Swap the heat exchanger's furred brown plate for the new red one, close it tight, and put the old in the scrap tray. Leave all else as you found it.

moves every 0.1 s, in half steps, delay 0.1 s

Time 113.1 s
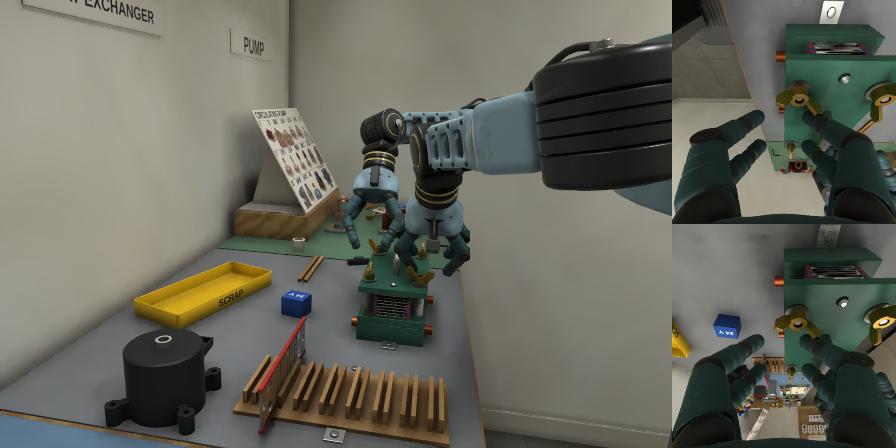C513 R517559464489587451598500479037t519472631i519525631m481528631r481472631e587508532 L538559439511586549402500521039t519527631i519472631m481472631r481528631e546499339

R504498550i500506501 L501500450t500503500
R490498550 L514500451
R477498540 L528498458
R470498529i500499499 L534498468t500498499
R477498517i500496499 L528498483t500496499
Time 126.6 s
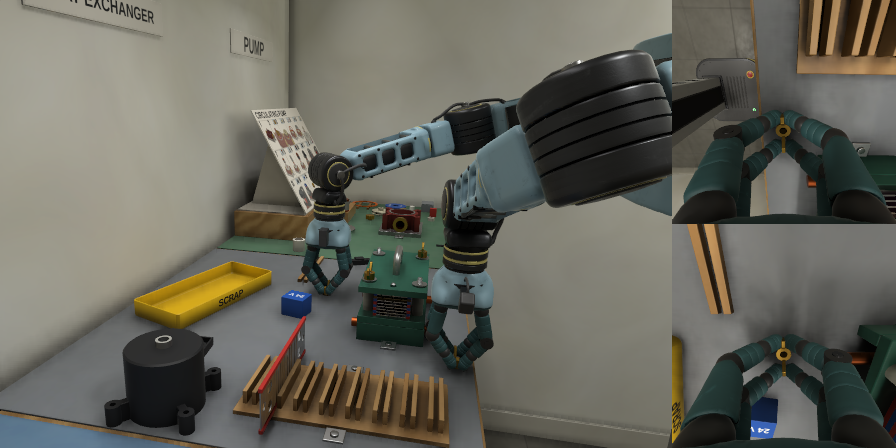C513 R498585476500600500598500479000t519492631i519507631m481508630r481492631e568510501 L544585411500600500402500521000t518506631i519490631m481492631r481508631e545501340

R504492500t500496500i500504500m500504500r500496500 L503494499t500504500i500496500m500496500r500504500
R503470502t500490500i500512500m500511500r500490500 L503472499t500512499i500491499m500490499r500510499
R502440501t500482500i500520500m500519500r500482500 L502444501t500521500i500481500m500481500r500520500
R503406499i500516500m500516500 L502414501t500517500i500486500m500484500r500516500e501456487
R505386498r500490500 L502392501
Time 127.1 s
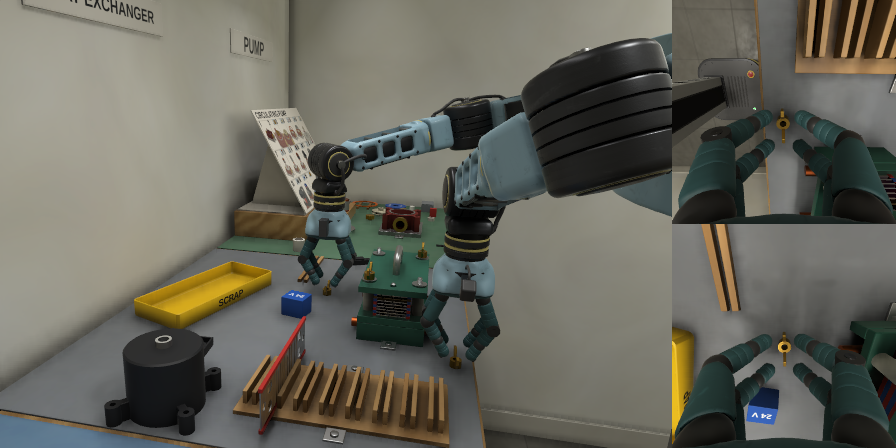C513 R498579476500600500598500479029t519477631i519522631m481521631r481479631e568508503 L544579411500600500402500521030t518523631i519477631m481478631r481522631e546500339

R507374499 L502382501
R514376499498500499500 L498380503501500498500
R541392493490500501500 L480392516508500498500
R571414487480500503500 L455408532516500495500
R601446483472500505500 L431438549525500493500
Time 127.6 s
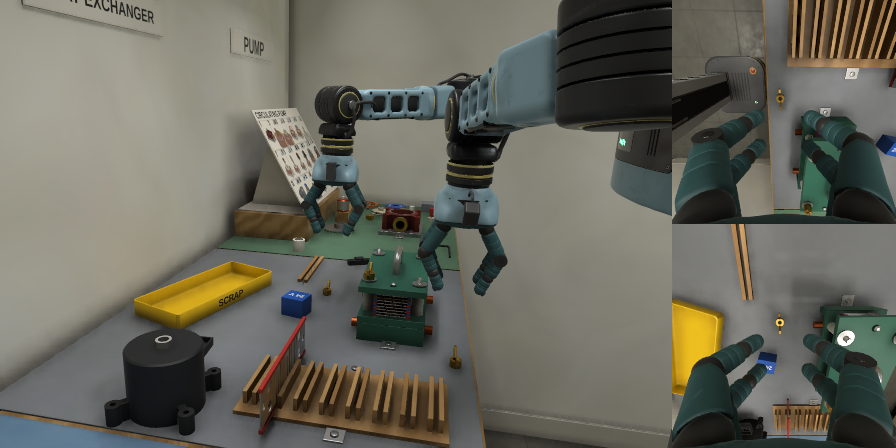C513 R501553475499600497598501479040t519471631i519528631m481528631r481472631e569497511 L542554413501600503402500521040t518528631i519472631m481472631r481528631e547489336

R619472480469498506500 L415466562531500494500
R627490477466500504500 L405486566533500494500
R629498474466500504500 L401494566536500493500e486520533
R629500474463500504500e597520577 L399498565536500493500
R629500474465498505500 L400500563537500496500
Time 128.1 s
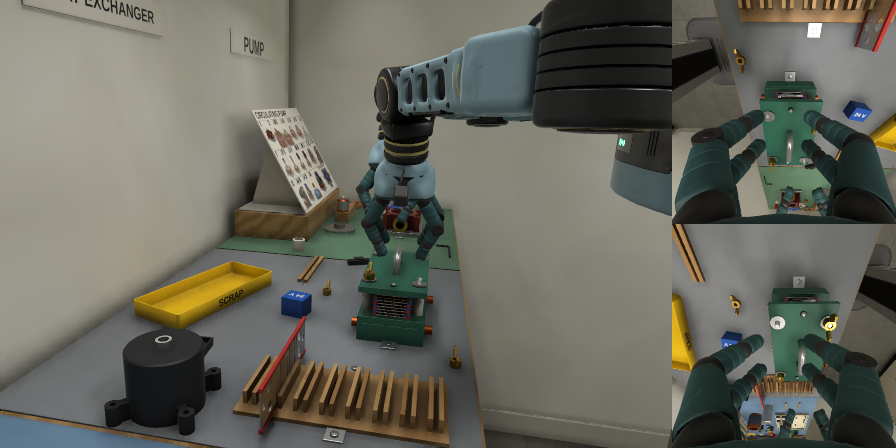C513 R527548470493596474598501478040t519471631i519528631m481528631r481472631e586499533 L522548427507596526402502521040t518528631i519472631m481471631r481528631e545490340

R629500474465498505500 L403504562537498496500
R622510475468498505500 L410514557534498496500
R590536479474500501500 L435538542524498498500
R553558486484500500500 L464560523
R525562493 L487562507506498501500
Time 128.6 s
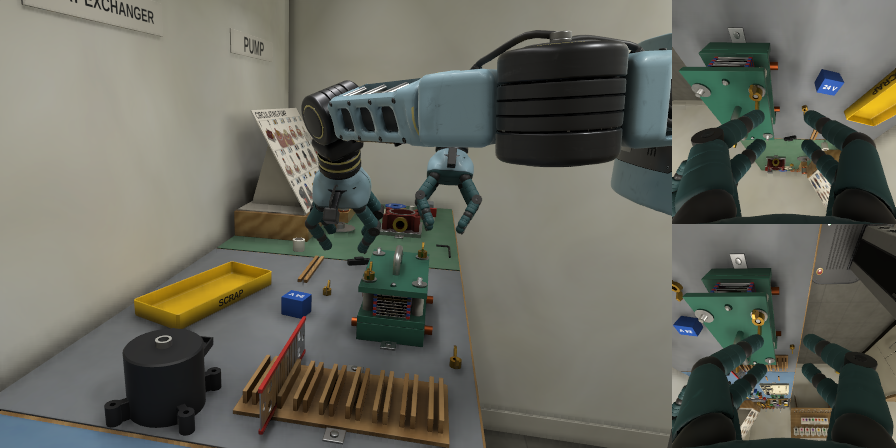C513 R551551465489587453598501479040t519471631i519528631m481528631r481472631e608501546 L504551440512587548402501522040t518528631i519472631m481471631r481528631e542497350

R508550498 L497550496
R494528510 L512528484
R483510522 L525512473
R472502526 L534502473
R464498519 L539500480
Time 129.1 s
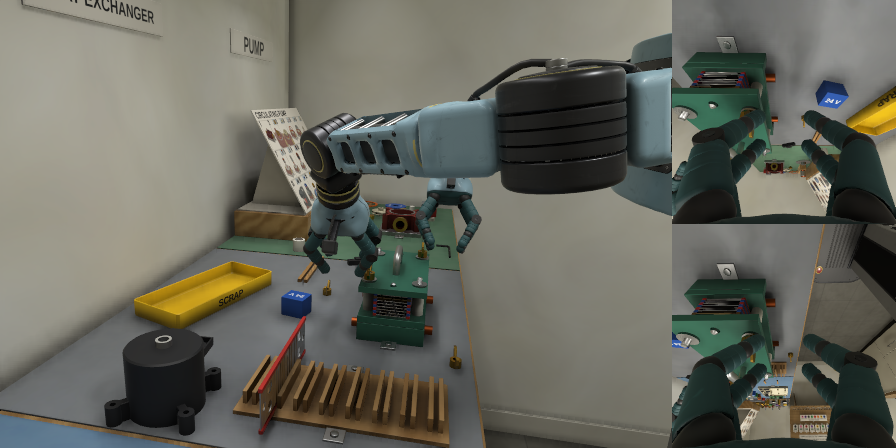C513 R551559466489586451598500479038t518473630i519528631m481528631r481472631e611504546 L505559438510586549402500521038t518528631i519474631m481471631r481528631e543502349

R461498501 L540500497i500496500
R463498484t500497501 L538498514i500495500
R472498468t500496501 L529498530i500493501
R485498457t500495501 L520498541i500491501
R501498450t500495501e464506482 L508498551i500490502
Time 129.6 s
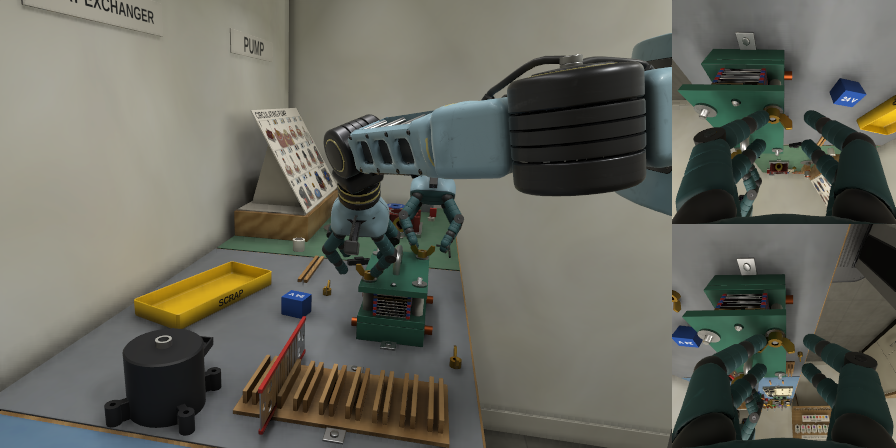C513 R543559465490587451598500479038t519473631i519528631m481528631r481472631e606505544 L512559439510587549402500521036t518528631i519476630m481471631r481528631e544501345

R514498451e471502486 L494498552i500493501
R527498456 L479498546i500497501
R536500465 L468498532i500501500
R543500481t499503500 L463498513i500504500
R543500497t499504500 L463498497i500507500
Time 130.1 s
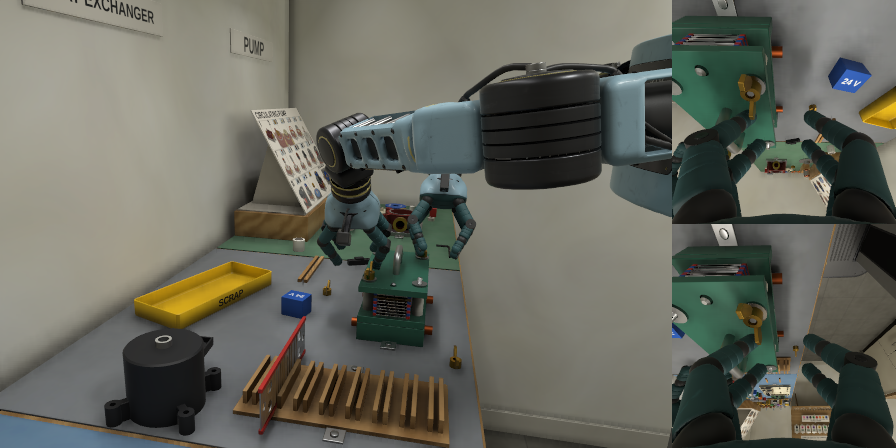C513 R547559456489587451598500479044t519467632i519528631m481528631r481472631e601506542 L508559449511587549402501521049t518528631i519464632m481471631r481528631e541502355

R540498515t500505500 L468498480i500508499
R531498531t500505499 L476498466i500508499
R518500542 L486498455i500508499
R505500549t500504499 L499498449
R490500547t501502500 L512500450i500505499
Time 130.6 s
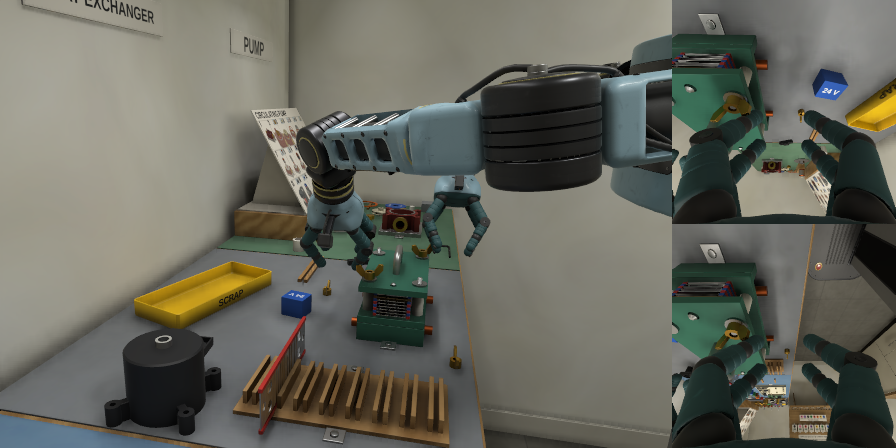C513 R553559461489586451598501479039t518473631i519528631m481528631r481472631e608505545 L502559444511586549402500520040t518528631i519472631m481471631r481528631e541502355

R476500542 L524500454
R465500529t501498500 L535500467i500499500
R462498515 L542500482i500497501
R461498496t500496500 L543500501i500495501
R465498480t500496501 L540500515i500494501
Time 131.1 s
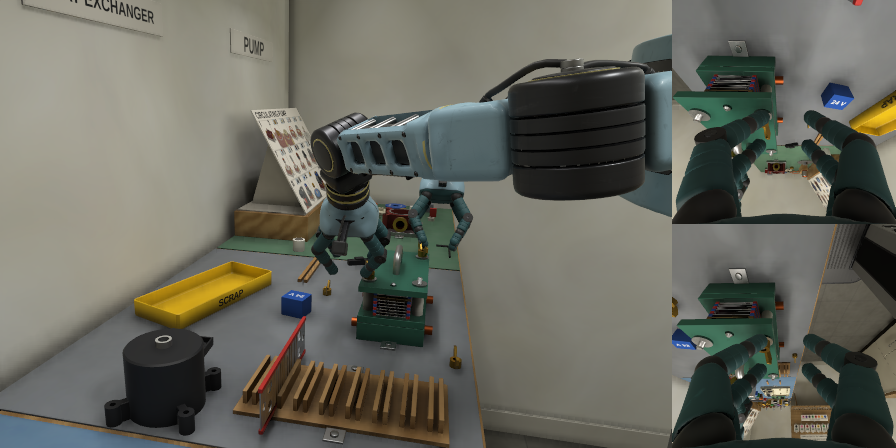C513 R547559468490586451598500479036t519475630i519528631m481528631r481472631e611504546 L508559436510586549402500521035t518528631i519477630m481471631r481528631e544502345

R476498466t500495501 L530498533i500493501
R486498455t500495501 L519498543i500492502
R501498450 L504498550i500491502
R514498451t499497500 L490498550i500494501
R528500458t499499500 L476498542
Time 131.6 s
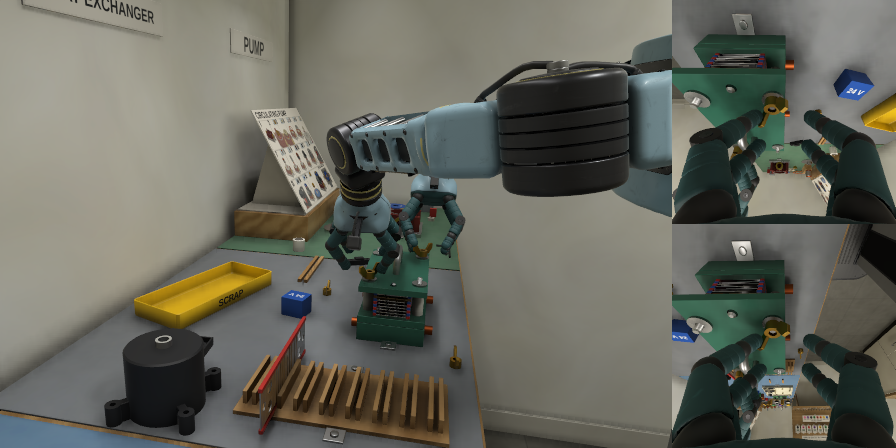C513 R543559460489587451598500479042t519469631i519528631m481528631r481472631e602506543 L512559444511587549402500521044t518528631i519469632m481471631r481528631e543502349

R534500468 L472498530
R529500482t500502500 L478498515i500503500
R517498491t500504500 Li500505499
Re498496499 Li500507499
Rt500505500 Li500507499
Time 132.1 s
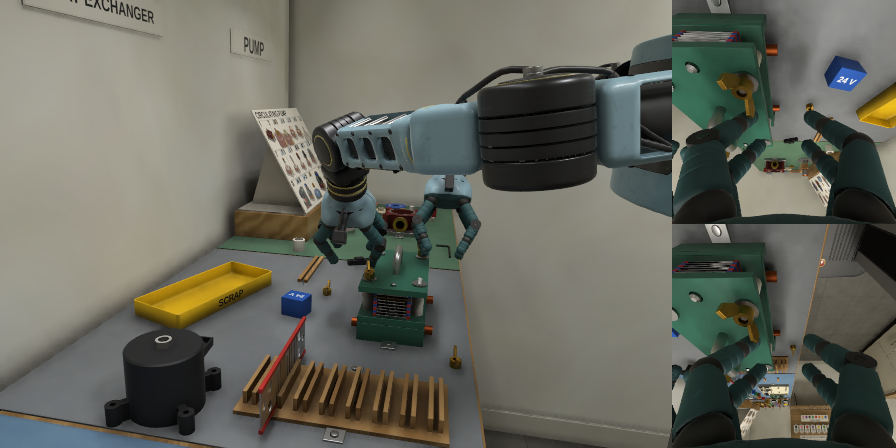C513 R548559455489587451598500479043t518469631i519528631m481528631r481472631e601507542 L508559449511586549402500521046t518528631i519466632m481471631r481528631e541503357

Li500508499
Rt500504499
Li500507499
R509500500 L496498495
R521500503 L482498492
